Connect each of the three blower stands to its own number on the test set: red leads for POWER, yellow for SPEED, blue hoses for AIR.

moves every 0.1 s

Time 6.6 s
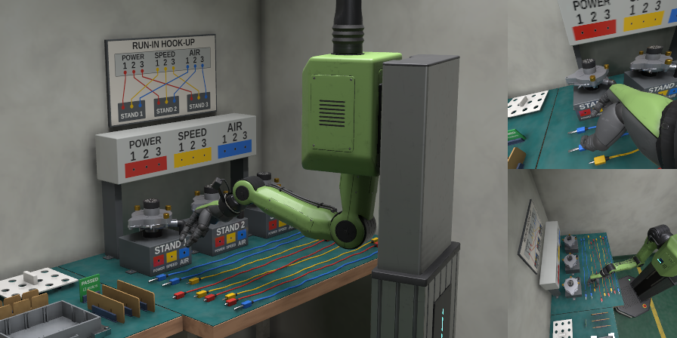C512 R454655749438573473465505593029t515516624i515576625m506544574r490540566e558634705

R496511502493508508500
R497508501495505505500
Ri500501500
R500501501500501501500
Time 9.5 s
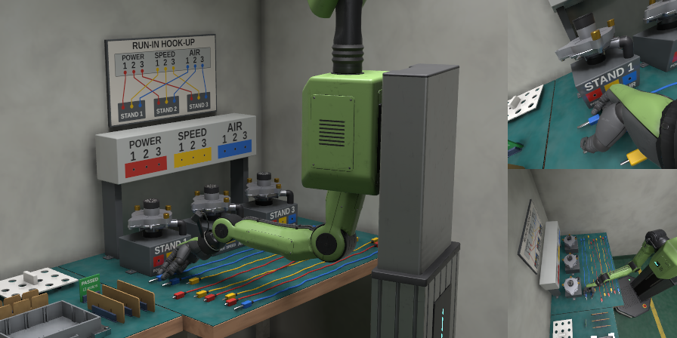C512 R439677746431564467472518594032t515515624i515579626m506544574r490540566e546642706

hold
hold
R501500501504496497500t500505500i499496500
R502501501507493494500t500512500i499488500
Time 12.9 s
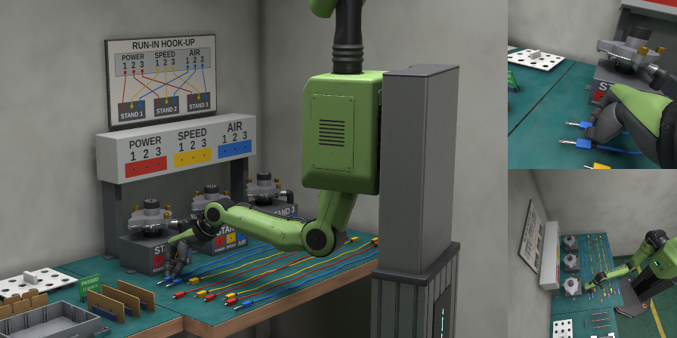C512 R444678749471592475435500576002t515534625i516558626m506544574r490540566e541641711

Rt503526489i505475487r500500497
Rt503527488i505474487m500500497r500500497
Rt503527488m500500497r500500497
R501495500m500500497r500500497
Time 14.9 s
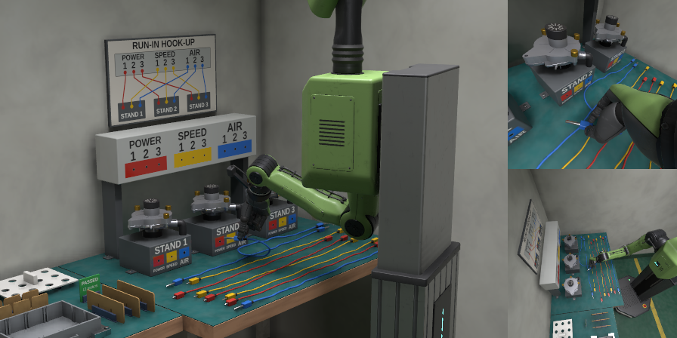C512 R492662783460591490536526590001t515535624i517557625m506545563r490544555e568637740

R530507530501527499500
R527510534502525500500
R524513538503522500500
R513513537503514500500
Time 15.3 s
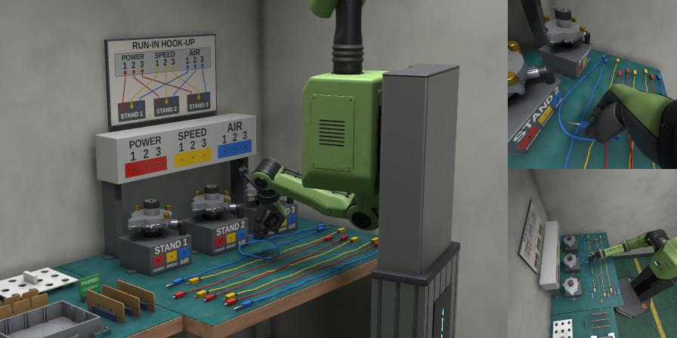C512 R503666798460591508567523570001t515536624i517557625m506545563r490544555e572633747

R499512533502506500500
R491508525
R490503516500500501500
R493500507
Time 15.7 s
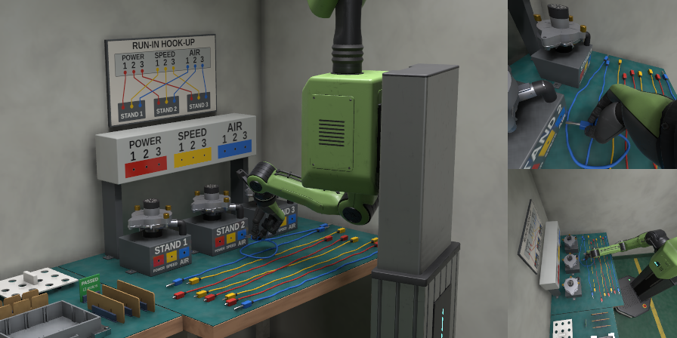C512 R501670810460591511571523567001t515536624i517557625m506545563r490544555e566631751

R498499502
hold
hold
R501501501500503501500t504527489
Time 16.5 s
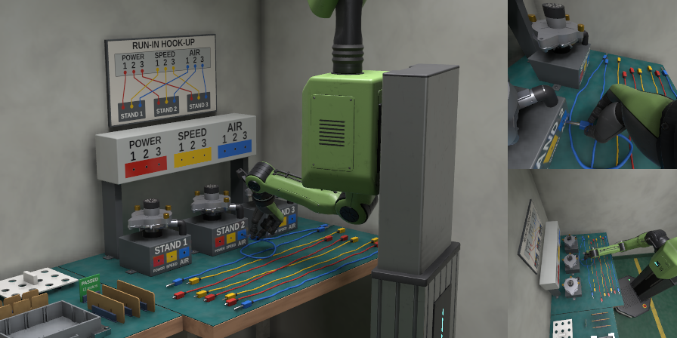C512 R500671811459590513574525563001t516535624i517557625m506545563r490544555e565631751

R496500503500500500500
R496500503
R496499503500500500500
R498500502
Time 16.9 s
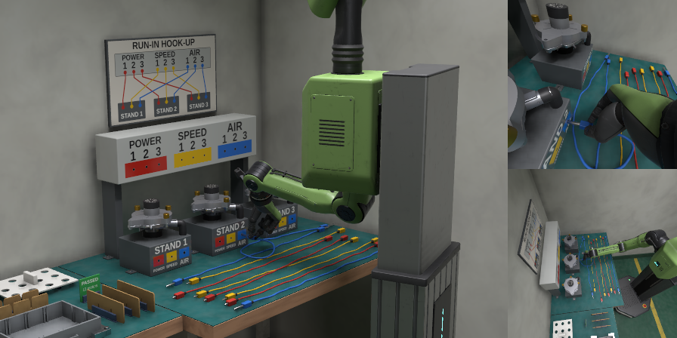C512 R498670813458590512574525563001t516535624i517557625m506545563r490544555e563630752

R499500501
hold
hold
R497500502500500500500t504528487i505473487
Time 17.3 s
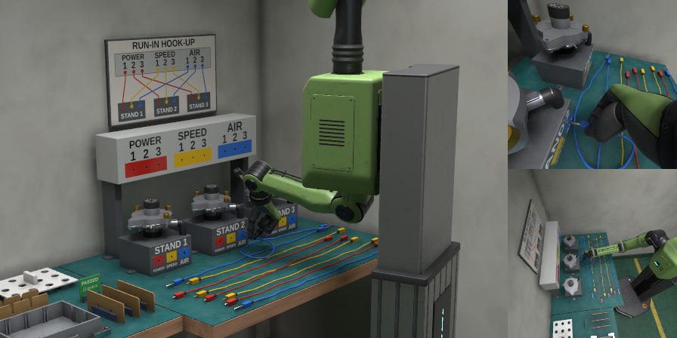C512 R498671813458590512574525563001t516535624i517557625m506545563r490544555e563630752

R494499504t504529486i505472486
R493499505499500501500
R493500506
R493499506
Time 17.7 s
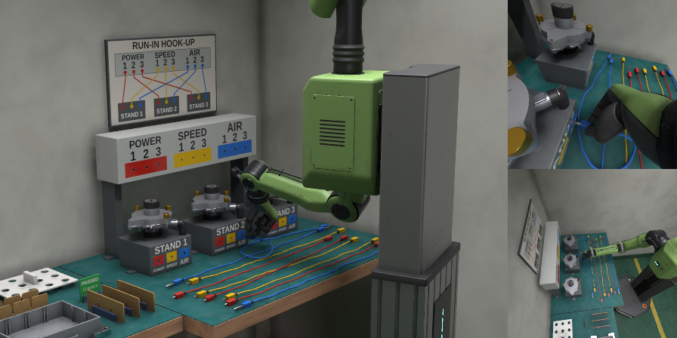C512 R496670814458590511573527562000t515536624i516558625m506545563r490544555e559630753

R495500504
hold
hold
hold
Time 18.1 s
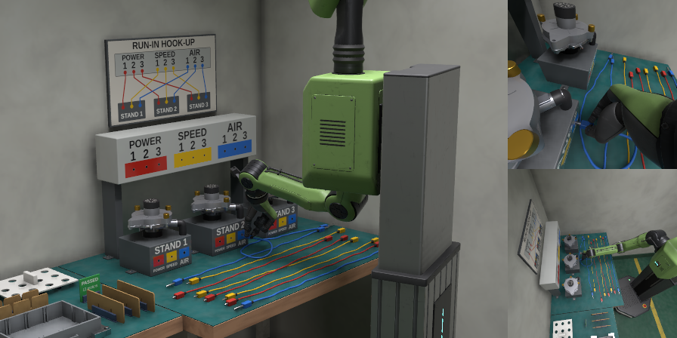C512 R495670815458590511574527562000t515537623i516558625m506545563r490544555e558629753

R500500505503493500500t504521492i504477490
R502501506506488500500t501507498i501492498
R503501502505491500500t500499500i500501500
R504502498t500499500i499503500
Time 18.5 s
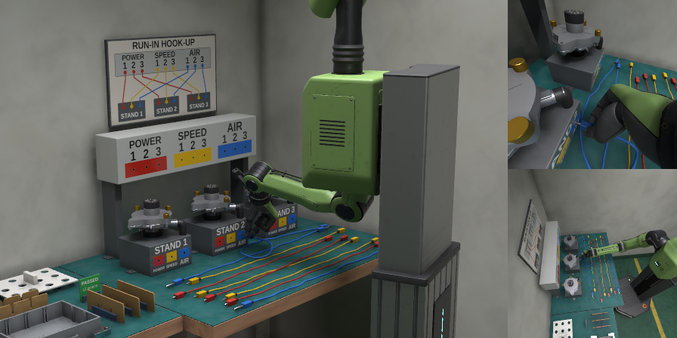C512 R496670815457589511566523572003t515534624i516558626m506545563r490544555e563630753

R505502493t499499499i499504499
R506501490t499498499i499504500
R504500493500500500500
R501500497t500498500i500502500m500499503r500499503
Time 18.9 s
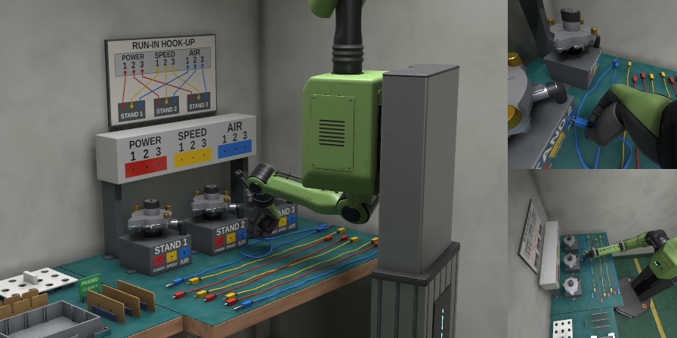C512 R498671812457589511566523572007t515532623i515562625m506545563r490544555e566631751

Rt500499501i500501500m500498504r500499505
Rt500499501m500499507r500499505
Rt500502501i500496500m500500509r500498508
Rt500504500i500495500r500498506
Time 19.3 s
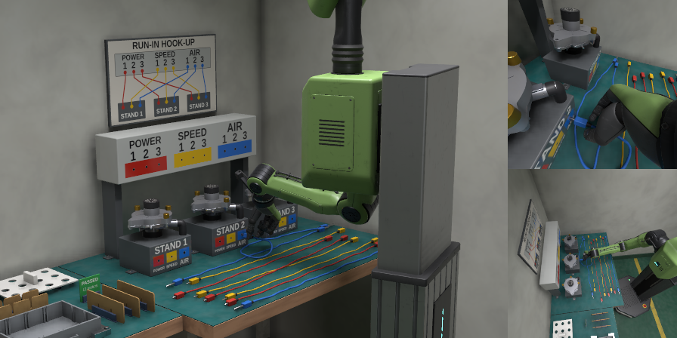C512 R498671812457589511566523572008t515530624i515564625m507543569r490542561e566631751

Rt500505500i500495500
R499500500t500505500i501495500
Rt500504500i501495500
Rt500504500i501495500
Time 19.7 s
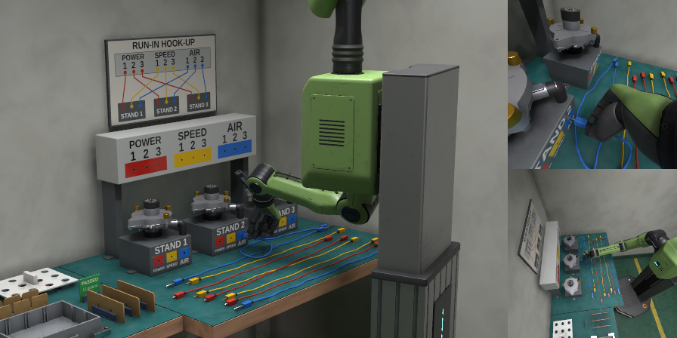C512 R498671812457589511566523572000t515536624i516557626m507544574r490540566e566631751

Ri500499500
Rt501511496i502488495m500500499r500500499
Rt503524490i505474488m500500497r500500497
Rt504533483i507466481
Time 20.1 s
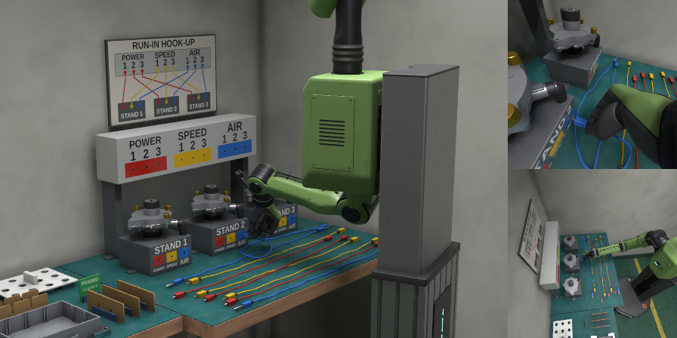C512 R498671812457589511566523572000t515538624i516555626m507544574r490540565e566631751

Rt503526489i505473488m500500497r500500497
Rt502518494i503482493m500500497r500500497
Rm500500497
R498500502t501513496i501486495m500500497r500500497
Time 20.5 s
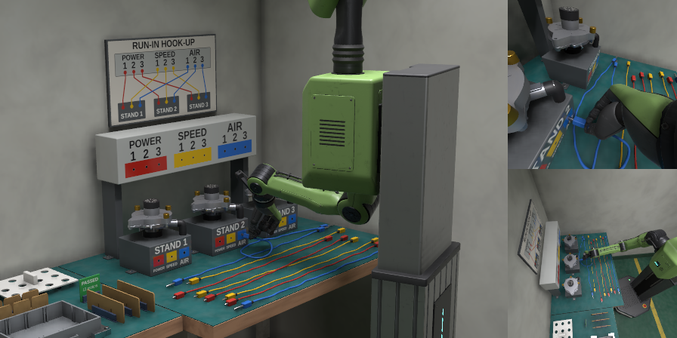C512 R499671812457590511566523572000t518539625i522554626m507544569r490541561e566631751

R494499504t498508498i496491497m500500497r500501498
R492498505500499501500m500500499r500501500
R491498505t500509497i499490497m500500502r500500502
R490498506t502510497
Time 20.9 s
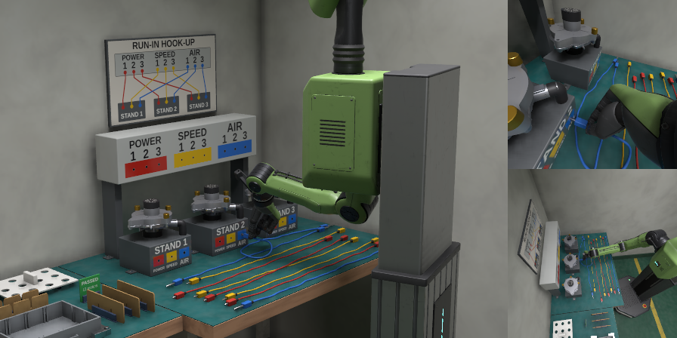C512 R498671813457590511566523572000t514539625i516555626m507544567r490541559e565631752

R489498507i502488496m500500503r500500502
R488498508500500502500
R490499506
R492498505
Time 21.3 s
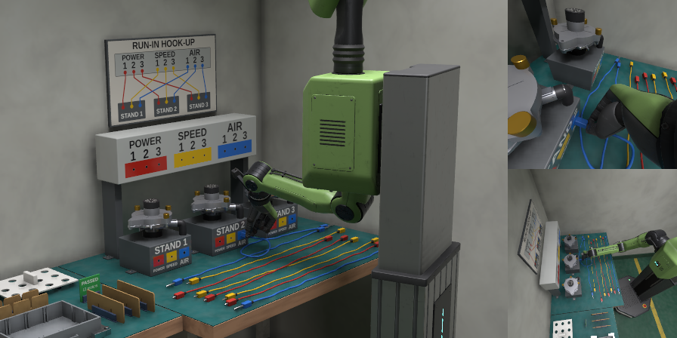C512 R495670814457590510566524571000t514540625i516556627m507544570r490541562e562630752

R492499505
R491499506
R490499506
R490499507501499502500
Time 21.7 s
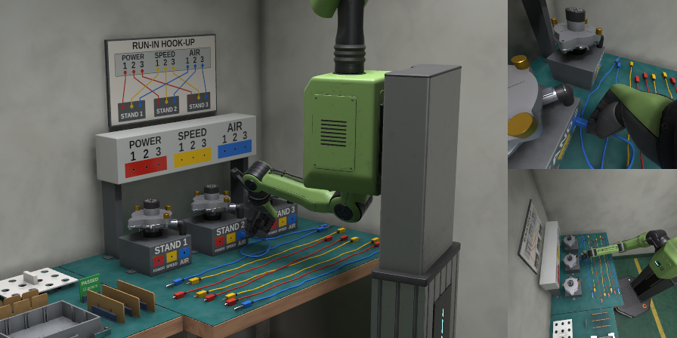C512 R495670814457590509566524571000t513540624i516556627m507544570r490541562e561630753

R490499507
hold
hold
R493500505
R497501503502499501500
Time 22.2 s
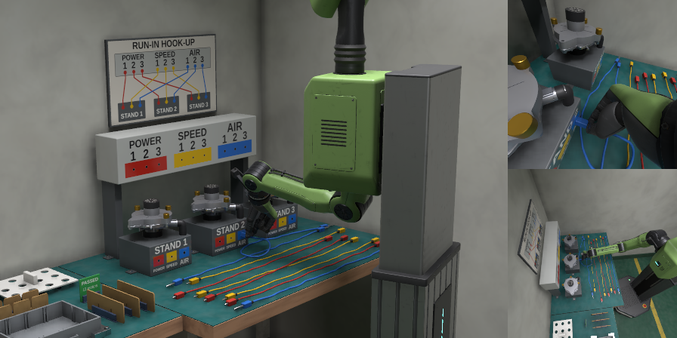C512 R495670814457590509566524571000t513540624i516556627m507544570r490541562e561630752

R499501501
R499501500
R499501500
hold
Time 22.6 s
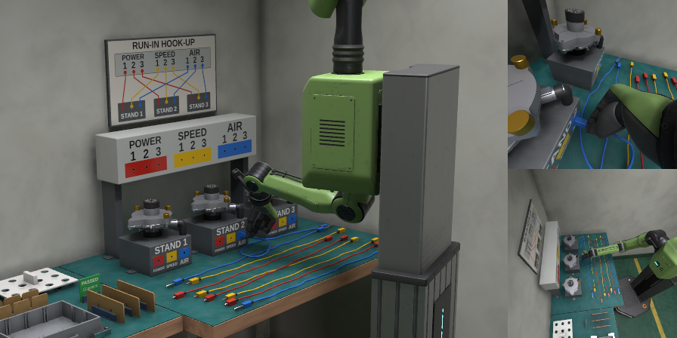C512 R496671814456589510566524572000t514540625i516556627m507544570r490541562e563630752

R499501501
hold
Rr500499501
Rt501505498i501493498m500500501r500499502
R498501500t501497499i500502499m500500503r500499503
Rt500492499i499508499m500500504r500500503
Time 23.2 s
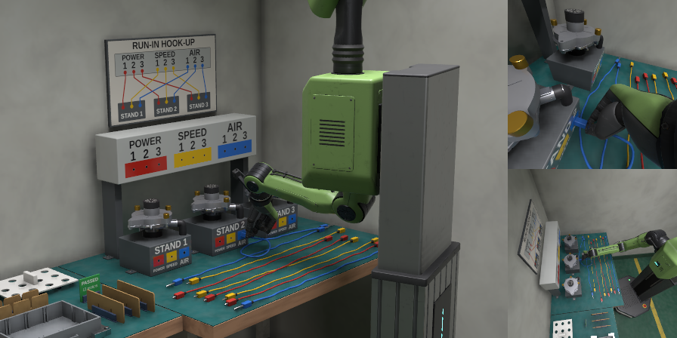C512 R496671814456589511566524572000t515538624i516556626m507544571r490540564e563630752

Rt500492500i499508499
Ri499507499
Ri500503500
Ri500501500
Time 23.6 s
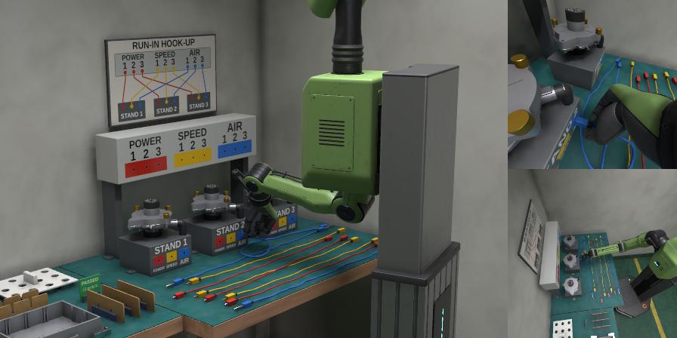C512 R495671814456589510565524572008t515531624i515564625m507544574r490540566e563630752

R500499500
R502495499i500499500
R504490497501500499500
R505483491501500499500
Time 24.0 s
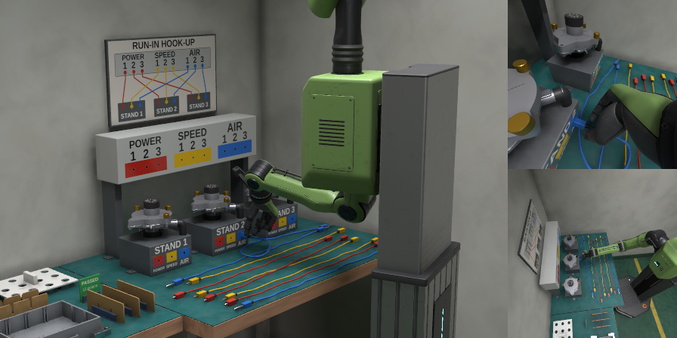C512 R496669814457589511566523572008t515530624i515563625m507544574r490540566e564630752

R503477485501498499500
R497474475502491499500
R491475466502484499500
R486479461501479499500
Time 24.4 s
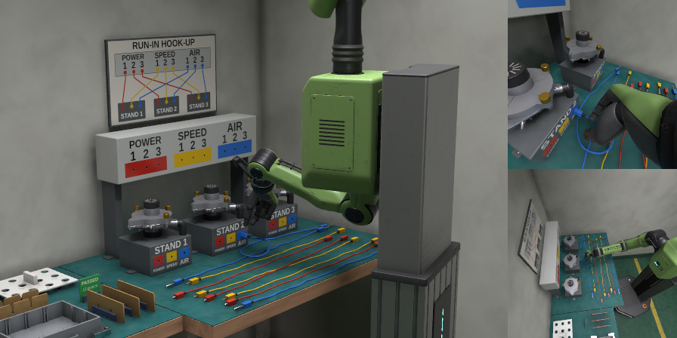C512 R495657801456590507553519583008t515530624i515563625m507544574r490540566e568631751

R481482460502476499500
R479485460502475500500
R479488463502477501500
R481491467501482502500
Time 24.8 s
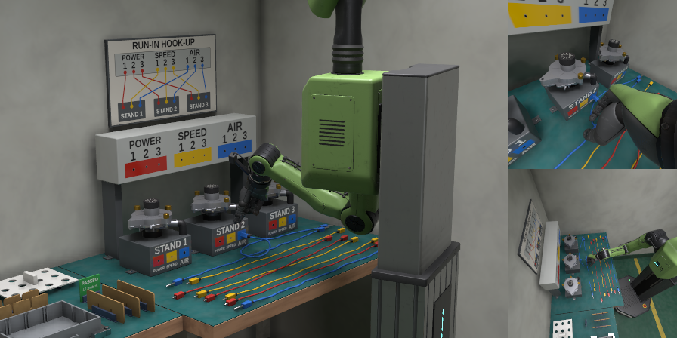C512 R487650784456590494520517596008t515530624i515563625m507544574r490540566e568635743

R484493473500486502500
R487496480499492502500
R491498487499496502500
R496498493
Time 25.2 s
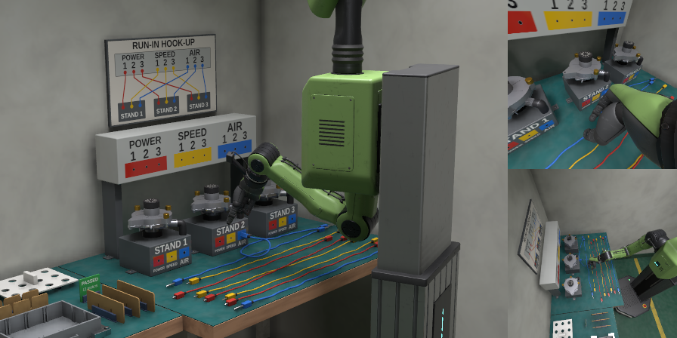C512 R482648776455588488509518598008t515530624i515563625m507544574r490540566e565638738

hold
hold
R499501500
hold
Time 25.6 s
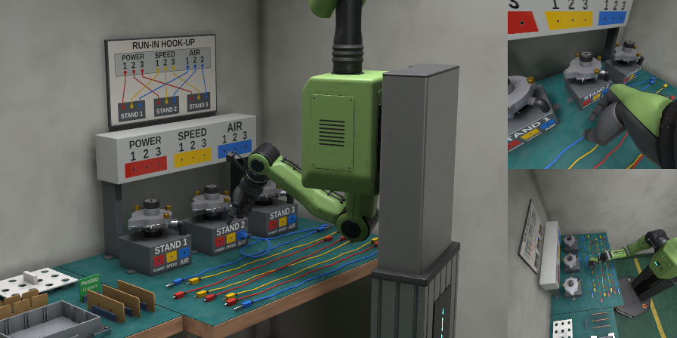C512 R482648776455588488509518598008t515530624i515563625m507544574r490540566e564638737

R499500500500500500500 B500500505
B500500515
B500500526
B500500536
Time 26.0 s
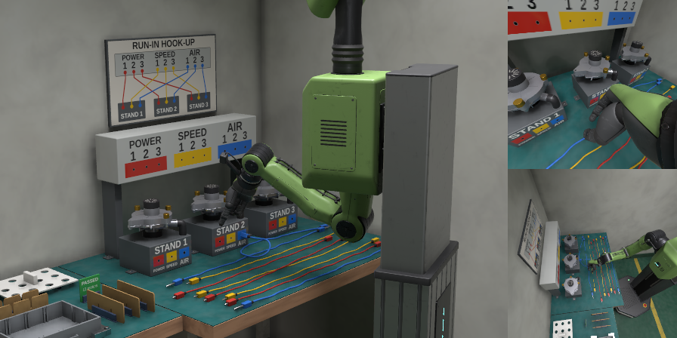C512 R476648772455588485503518598008t515530624i515563625m507544574r490540566e561638737

B500500545
B500500554
R499500499 B500500561
B500500567
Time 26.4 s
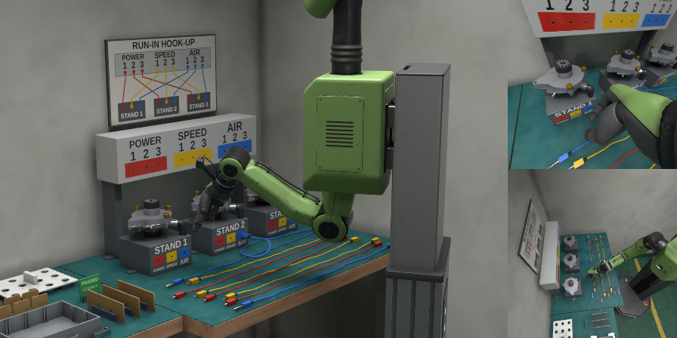C512 R458648755458588478486518597008t515530624i515563625m507544574r490540566e548638736

R499500499500500500500 B500500571
B500500574
B500500577
B500500579
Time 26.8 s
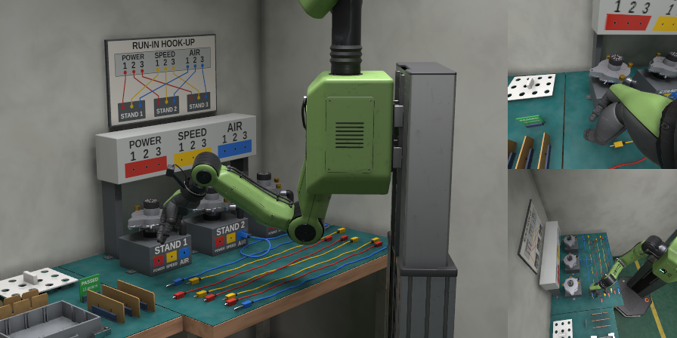C512 R441648733464588470467518593008t515530624i515563625m507544574r490540566e531638732

B500500578
B500500576
B500500572
B500500567
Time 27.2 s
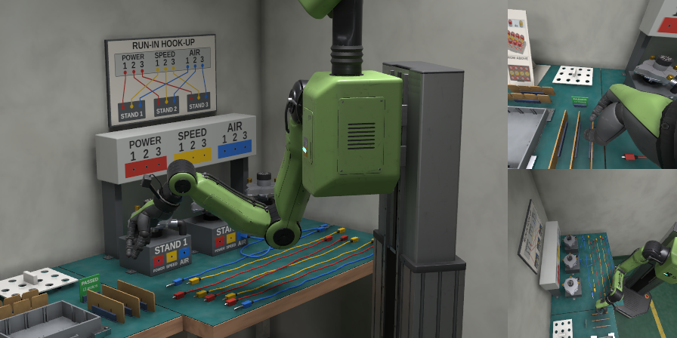C512 R426648700473588461444518581008t515530624i515563625m507544574r490540566e516638723

B500500560
B500500553
R501499500 B500500545
B500500536
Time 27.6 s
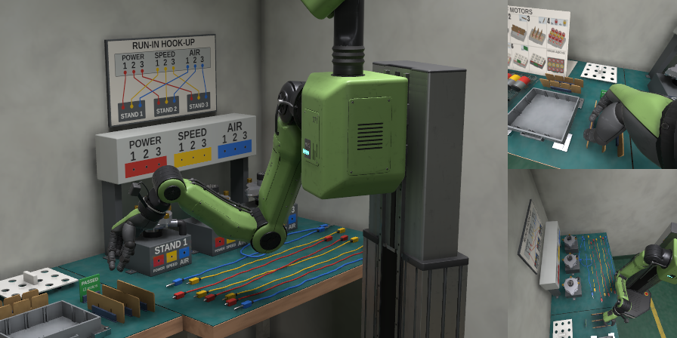C512 R422648679479588458432518571008t515530624i515563625m507544574r490540566e506638715

R500500501 B500500526
B500500516
R501500501 B499500506
B492500500
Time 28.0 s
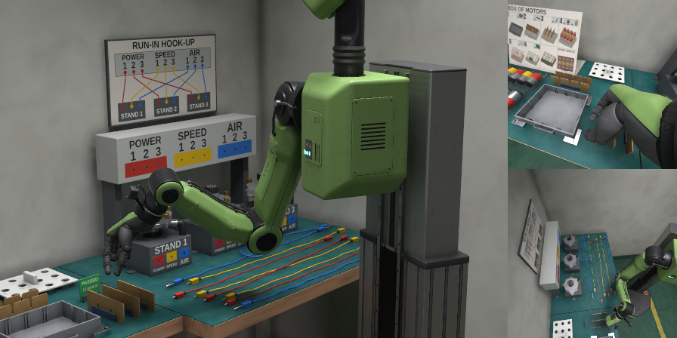C512 R421648673481588457430518569008t515530624i515563625m507544574r490540566e503638712

B479500499
B465500499
B454500499
B446500500
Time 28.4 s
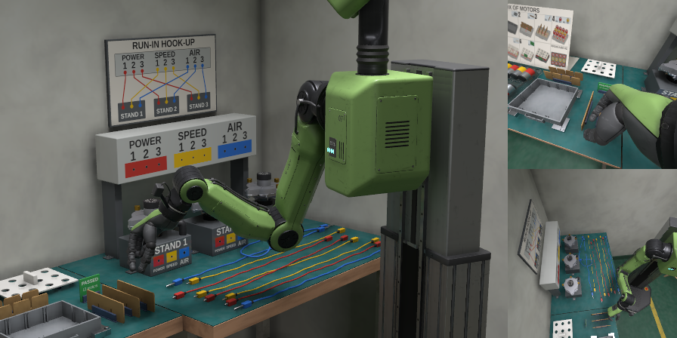C512 R434648679481588457430518569008t515530624i515563625m507544574r490540566e516638718

B441500500
B440500500
R500500500 B443500500
B449500500
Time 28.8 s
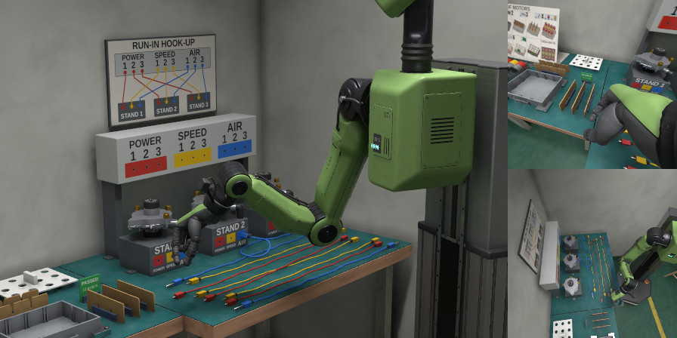C512 R461648690480588457430518569008t515530624i515563625m507544574r490540566e540638728

B457500500
B469500500
B483500500
B495500498
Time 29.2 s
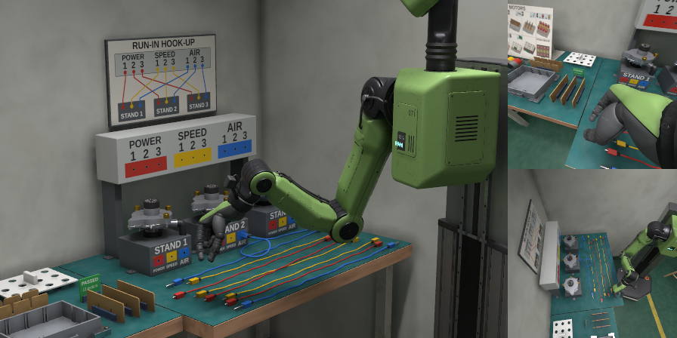C512 R472648695480588457430518569008t515530624i515563625m507544574r490540566e553638734

B500500489
B501500476
B500500462
R502499502 B500500451
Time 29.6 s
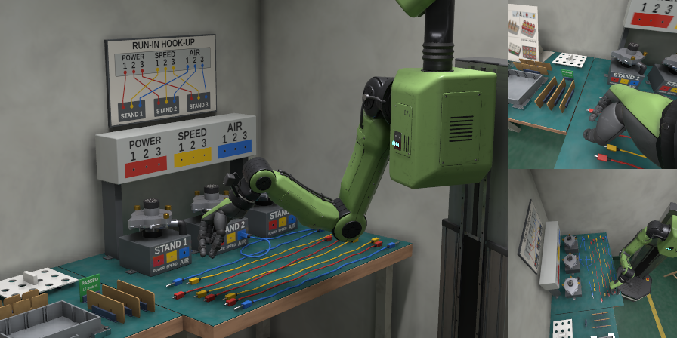C512 R473648707477588459436518575008t515530624i515563625m507544574r490540566e556638737

R501500501500501500500 B500500442
B500500435
R499500500 B500500430
B500500427
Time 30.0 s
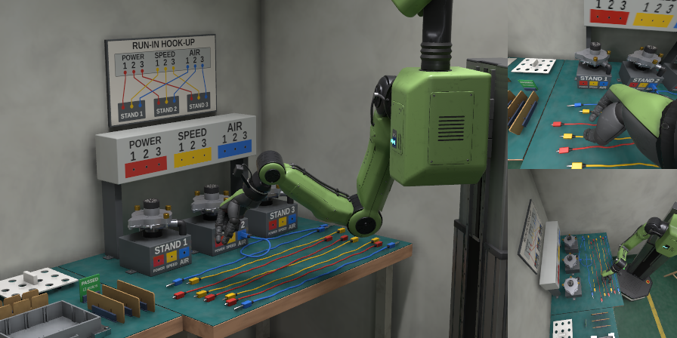C512 R480648734469588465453518586008t515530624i515563625m507544574r490540566e568638747

B500500426
B500500428
B500500433
B500500441
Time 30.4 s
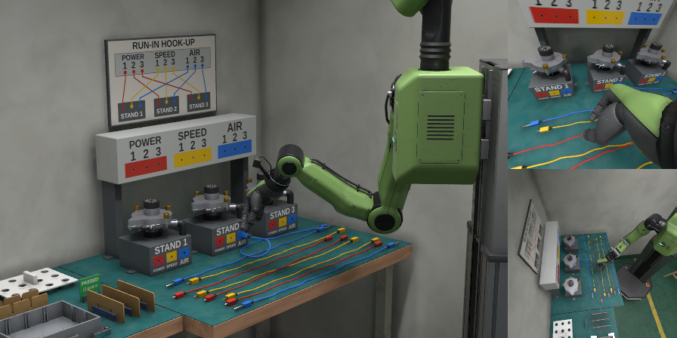C512 R495648761462588472473518594008t515530624i515563625m507544574r490540566e584638754

B500500450
B500500460
B500500472
R500500499 B500500485
